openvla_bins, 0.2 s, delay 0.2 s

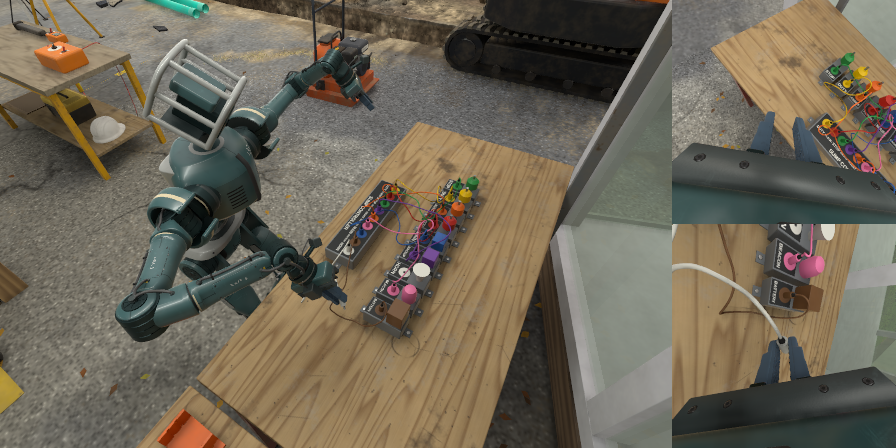R 8 189 923, 62 58 53, 77 -36 -52, 14. L 122 -432 1309, 65 47 60, 10 73 -68, 27. Base. Camera 988, -4 -67 -74

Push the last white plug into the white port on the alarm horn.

147 101 149 158 153 143 0 128 128 128 128 128 128 61 128 128 128
